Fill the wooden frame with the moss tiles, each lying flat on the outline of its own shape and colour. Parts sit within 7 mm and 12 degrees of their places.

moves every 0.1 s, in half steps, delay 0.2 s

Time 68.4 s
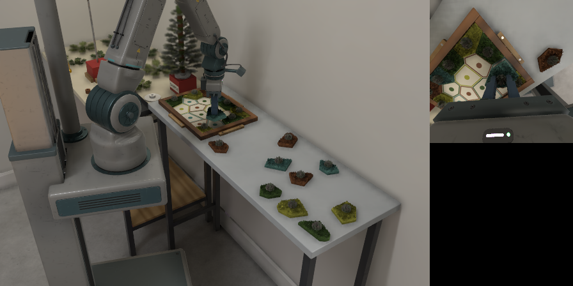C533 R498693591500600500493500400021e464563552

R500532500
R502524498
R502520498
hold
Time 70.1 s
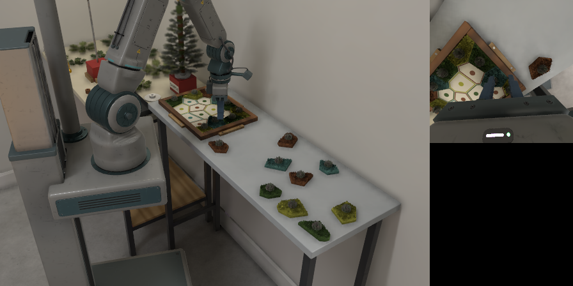C533 R505693583500600500494500400030e467562549

R587500390500492500500
R586500388498492500500
R586500388498492500500
R587500390500492500500
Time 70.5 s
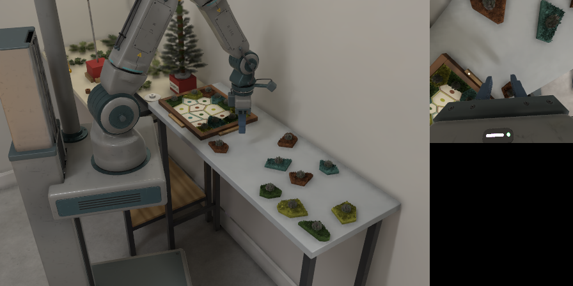C533 R522693560500600500499500400040e475562538

R587500390500492500500
R589500390500492498500e545520440
R587500390500492498500
R587500390500492500500
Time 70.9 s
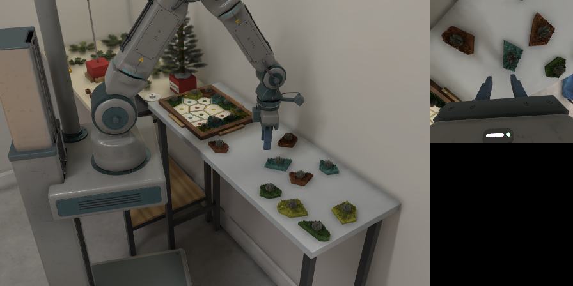C533 R539693538499600500505500400040e484565526

R587500390498492500500
R587500390498492500500
R587498390500492498500
R587498390500492498500
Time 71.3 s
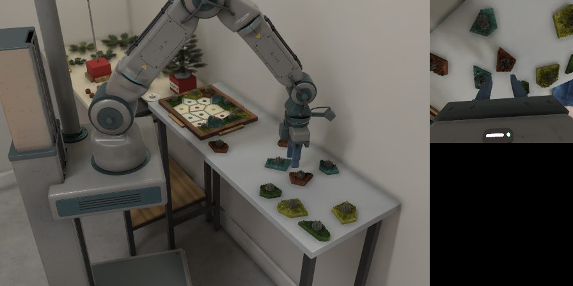C533 R556693515500600500511500401040e493570514

R587500392500492498500
R583502396500494500500
R572504407500496500500
R558508425
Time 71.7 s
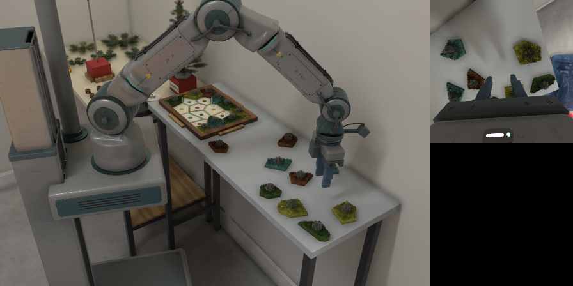C533 R571692496500600500516500401040e502580503

R536514453498498498500
R520518476
R507512491
hold
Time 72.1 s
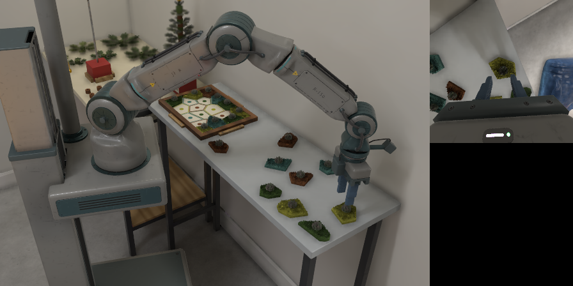C533 R583695479500600500518500402040e509590494

hold
hold
hold
R504520502
R506538501
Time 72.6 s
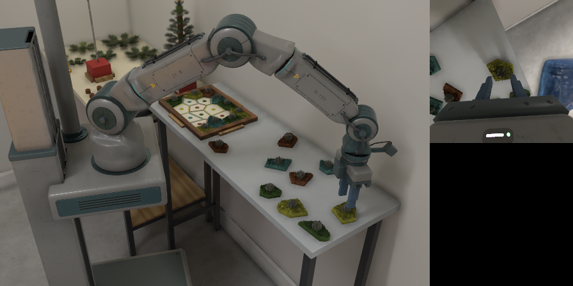C533 R584696479500600500518500402040e509591494

R506544501
R502530500502498500500
R500514500
R500506500500500500478
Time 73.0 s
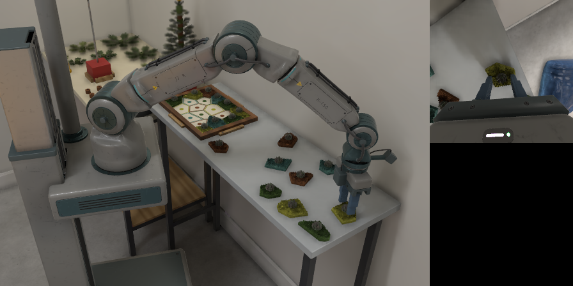C533 R585702479500600500518500402040e512595494

hold
hold
hold
R500496498
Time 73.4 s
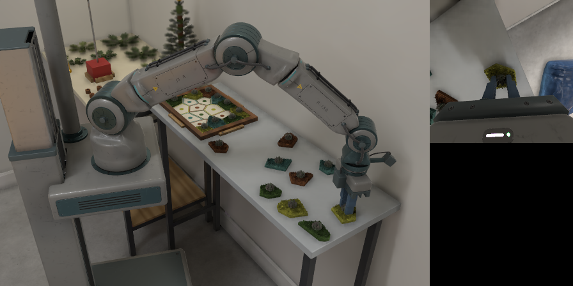C533 R585704479500600500518500402021e512596493

R500484500
R498468502
R491448511
R478438524
R456446550500498500500
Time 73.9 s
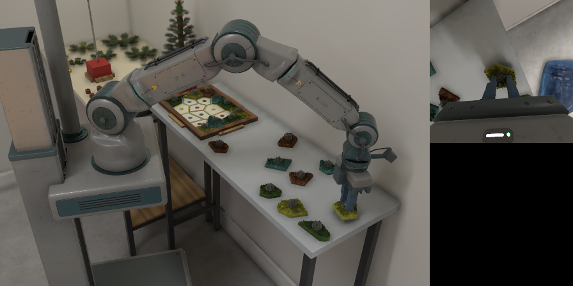C533 R584699479500600500518500402021e511594494

R436466574500496500500
R418486596500494502500
R411494604500494502500
R407500607500494502500
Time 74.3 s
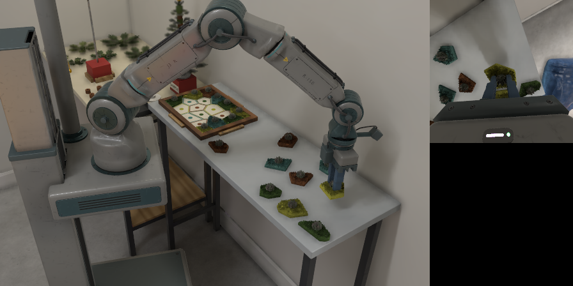C533 R575690491501600500520500402021e504583499

R407500607500494500500
R409500607500494500500
R409500607502494500500
R407500607502494502500
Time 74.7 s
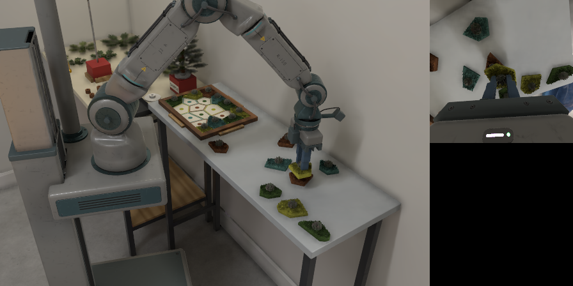C533 R557690512500600500524500403021e494571509

R407500607500494502500
R407500609500492502500
R409502608500492500500
R409500607500494500500
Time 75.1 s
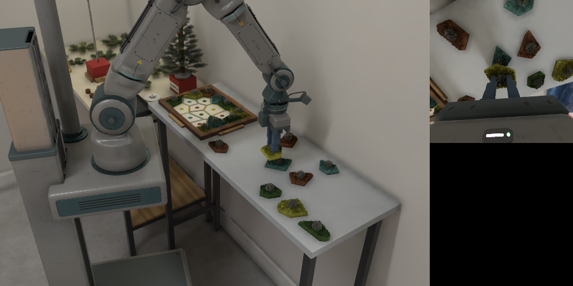C533 R539690534500600500528500404021e484564519

R409500607500494500500
R407500607500494502500
R409500607502494502500
R409500607502494502500
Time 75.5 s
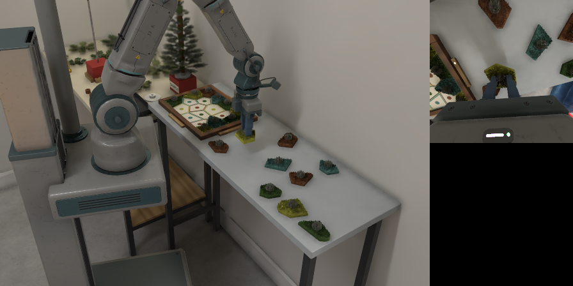C533 R520690556500600499533499406021e475561529

R407500607500492500500
R407500607500492500500
R407498607500494500500
R409500607502494502500
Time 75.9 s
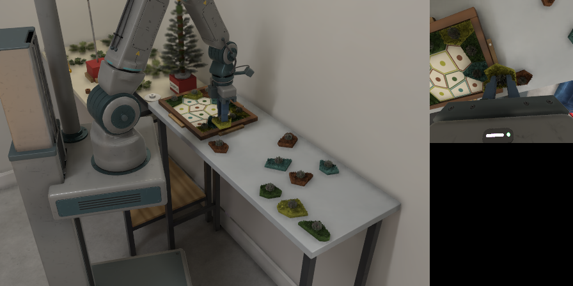C533 R504690575500600500537500407021e468560539

R409500607502494502500
R409500607500494500500
R413500602500494500500
R422504589500494500500
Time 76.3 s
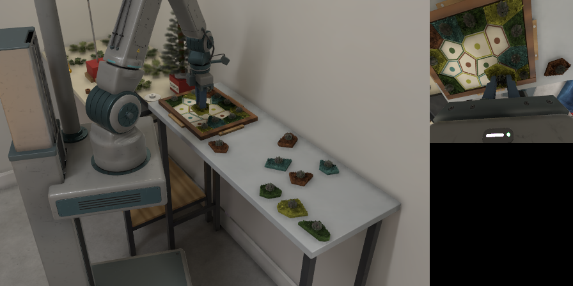C533 R486690597499600500541500409021e462561550

R438506572
R460512546
R478514526
R493510509
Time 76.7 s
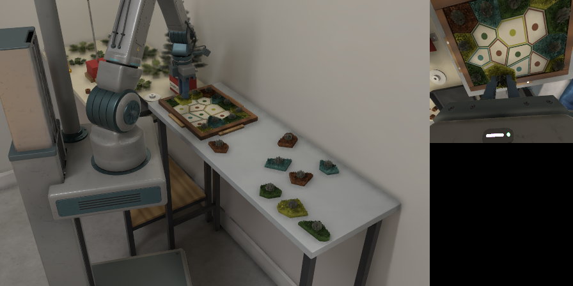C533 R469691617500600499544499410021e456565560

R498504502
hold
hold
hold
R500516500
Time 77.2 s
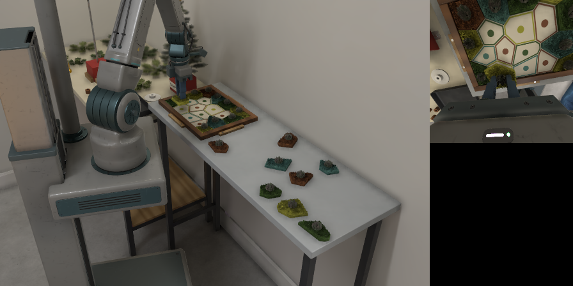C533 R468693619500600500544500410021e456567564

R500530500
R500538500
R500532500
R498526498
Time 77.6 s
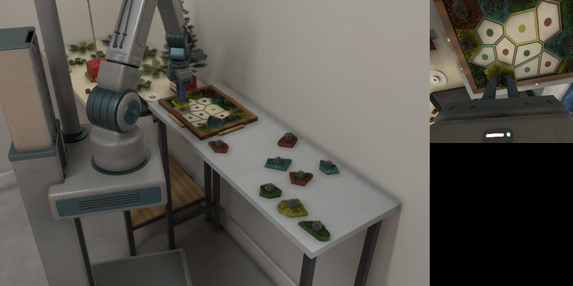C533 R468697619500600500544500410021e456568566

R498520498
hold
hold
R500500500
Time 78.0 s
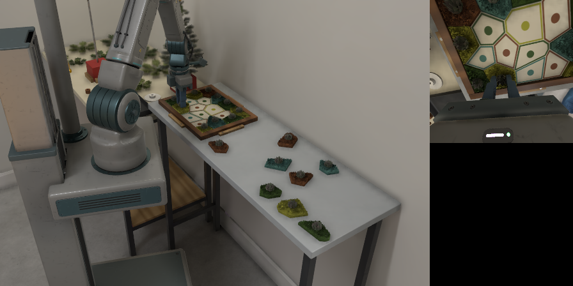C533 R467702619500600500544500410021e457571569

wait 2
R500500500502500500510
R500496500502500500509
R500482500
R502468498
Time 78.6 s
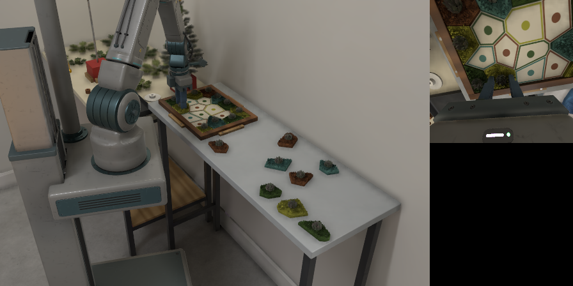C533 R467702619500600500544500410030e457571569

R515458485
R531458467498500500510
R557470441498496500500
R577486417500494500500
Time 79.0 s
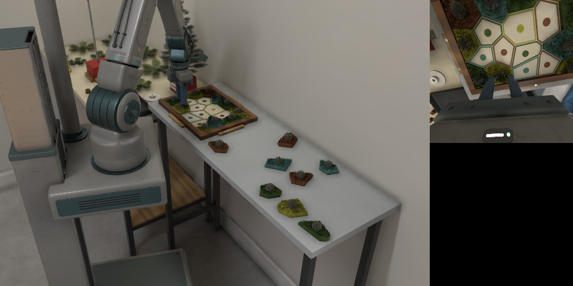C533 R469696617500600500544500410030e457568565

R594496401500492500500
R597500397500490500500
R599500397498490500500
R599500395498490500500
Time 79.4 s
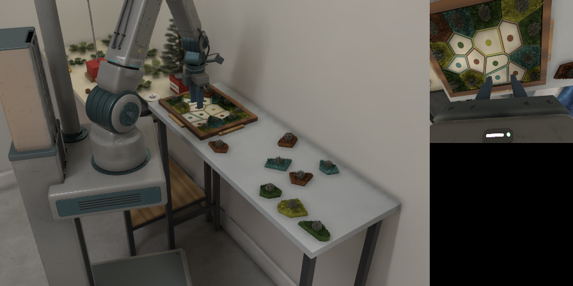C533 R485693600500600500548500412040e462563554

R599500395500490500500
R597500395500490500500
R597500395500490500500
R599500397498490500500
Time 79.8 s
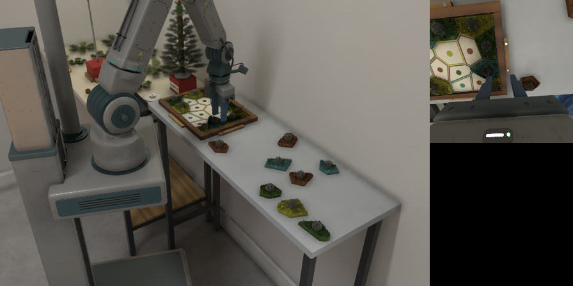C533 R504693579499600500554501416040e470562542

R599500397500490498500e545510440
R599500397500490498500
R597498395500490498500
R593500399498490500500
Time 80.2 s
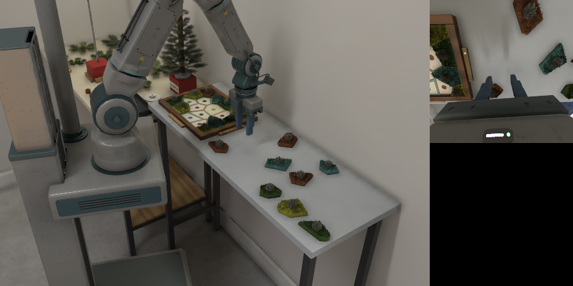C533 R524693558500600501560501420040e479563530

R581502412
R566508430500496500500
R544514454
R526516476
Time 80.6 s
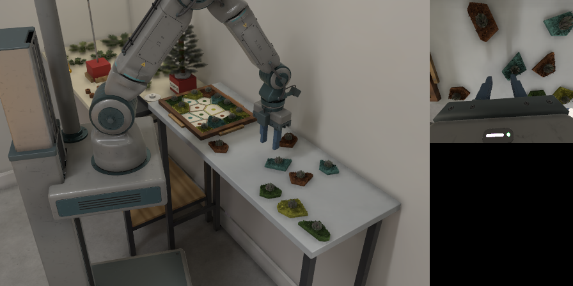C533 R541693538499600500564500423040e487566519

R509512491
hold
hold
hold
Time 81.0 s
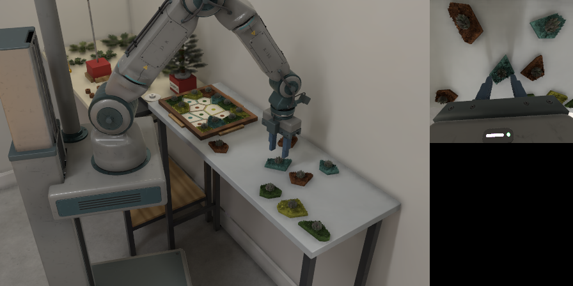C533 R546696533500600500565501424040e492570515

R502520500
R504538500
R504542502
R502530502
hold
